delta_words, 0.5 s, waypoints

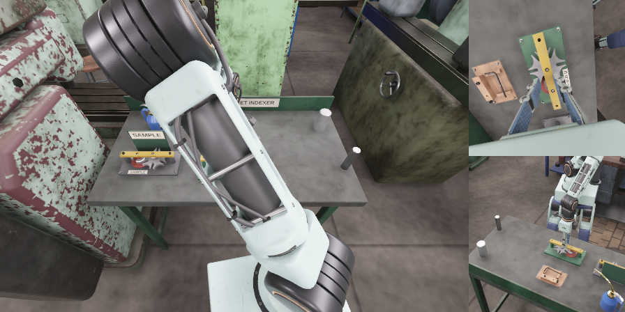R -27 582 486, -1 100 1, 1 1 -100, 32. Base. Camera 678, 0 78 62, 100 0 0

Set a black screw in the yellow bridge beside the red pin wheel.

R left 20 up 8 away 91 ccw 34 close 8
